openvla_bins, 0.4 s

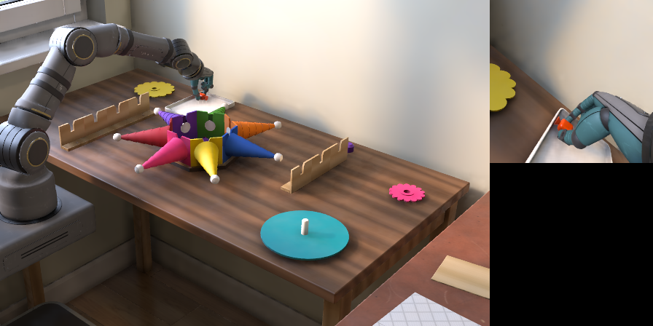R -123 -196 2148, -5 76 65, 65 -47 60, 6, tips 13 25 104, 13 51 105, 6 37 58. Base. Camera 844, 1 -89 -46

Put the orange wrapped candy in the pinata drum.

130 105 103 123 128 129 0 128 128 128 128 128 128 128 128 126 128 128 128
